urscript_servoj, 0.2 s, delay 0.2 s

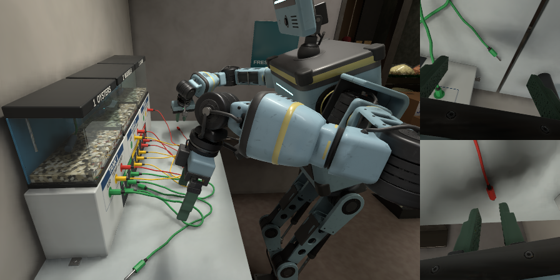R joints 96 54 -84 99 54 -100 115, 529 -405 78, 15 -48 -87, 95 32 -1, 26. L joints 126 74 -98 111 84 -80 38, 494 406 198, 33 1 -94, -1 100 1, 110. Torso joints 457. Base. Camera 478 856 545, -8 -90 -42, -100 7 3
servoj([1.6839, 0.9407, -1.4715, 1.7346, 0.9500, -1.7402, 2.0095]) # right
rq_move(194) # right
servoj([2.2054, 1.2933, -1.7154, 1.9394, 1.4740, -1.3953, 0.6647]) # left
rq_move(1) # left
set_torso([0.457])
set_base([0.000, 0.000, 0.0000])

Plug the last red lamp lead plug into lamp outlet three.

servoj([1.6656, 0.9376, -1.4765, 1.7191, 0.9352, -1.7171, 2.0014]) # right
set_base([0.000, 0.000, 0.0002])
